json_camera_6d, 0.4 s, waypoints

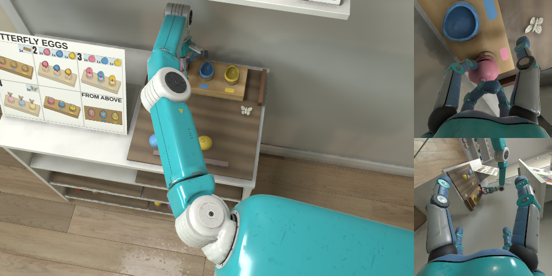R 539 -54 946, -95 -4 32, 4 -100 1, 126, tips 0 -73 123, 72 0 123, 0 72 123, -72 0 123. L -81 -252 1328, 0 41 91, 18 90 -40, 44, tips 0 75 123, 22 0 125, 0 17 79, -33 0 126. Base. Camera 1221, 1 -40 -92
{"right": {"position": [0.539, -0.054, 0.946], "rotation": [-0.319, -0.028, -0.947, 0.044, -0.999, 0.014], "gripper": 0.126, "thumb": [0.000, -0.073, 0.123], "index": [0.072, 0.000, 0.123], "middle": [0.000, 0.072, 0.123], "ring": [-0.072, 0.000, 0.123]}, "left": {"position": [-0.081, -0.252, 1.328], "rotation": [0.983, -0.167, 0.079, 0.185, 0.897, -0.403], "gripper": 0.044, "thumb": [0.000, 0.075, 0.123], "index": [0.022, 0.000, 0.125], "middle": [0.000, 0.017, 0.079], "ring": [-0.033, 0.000, 0.126]}, "base": [0.000, 0.000, 0.000]}

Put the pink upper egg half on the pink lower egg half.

{"right": {"position": [0.539, -0.053, 0.945], "rotation": [-0.318, -0.028, -0.948, 0.044, -0.999, 0.015], "gripper": 0.126, "thumb": [0.000, -0.073, 0.123], "index": [0.072, 0.000, 0.123], "middle": [0.000, 0.072, 0.123], "ring": [-0.072, 0.000, 0.123]}, "left": {"position": [-0.079, -0.248, 1.339], "rotation": [0.985, -0.154, 0.073, 0.170, 0.899, -0.403], "gripper": 0.045, "thumb": [0.000, 0.076, 0.123], "index": [0.016, 0.000, 0.123], "middle": [0.000, 0.017, 0.079], "ring": [-0.027, 0.000, 0.125]}, "base": [0.000, 0.000, 0.000]}
